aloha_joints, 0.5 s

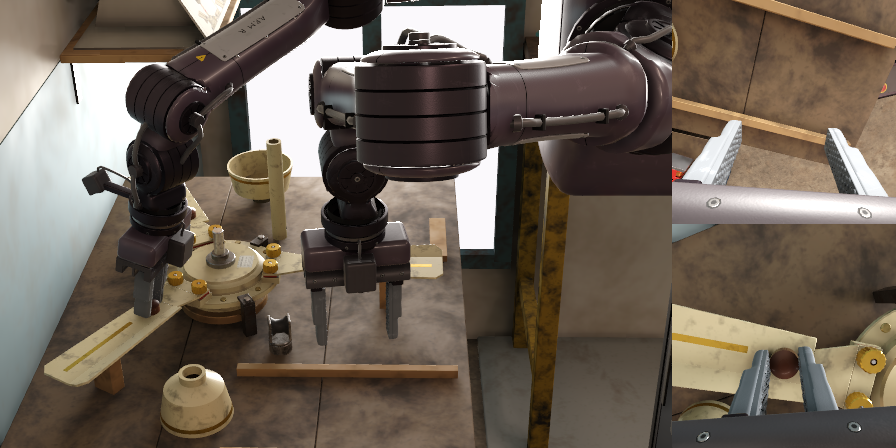R joints 86 -8 -109 43 -70 -1 -22, 616 22 78, 20 -5 -98, -26 -97 0, 22. L joints 112 47 -121 132 -69 1 -88, 346 170 143, 1 -1 -100, -98 -18 0, 67. Torso joints 754. Base. Camera 290 1168 861, 6 -86 -50, -100 -6 -3
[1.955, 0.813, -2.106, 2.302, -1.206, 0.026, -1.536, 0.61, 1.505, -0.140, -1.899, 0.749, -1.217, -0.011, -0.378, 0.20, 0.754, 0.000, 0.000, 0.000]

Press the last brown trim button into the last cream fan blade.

[1.954, 0.810, -2.106, 2.291, -1.206, 0.031, -1.545, 0.61, 1.483, -0.164, -1.916, 0.696, -1.204, 0.002, -0.400, 0.11, 0.753, 0.000, 0.000, 0.000]
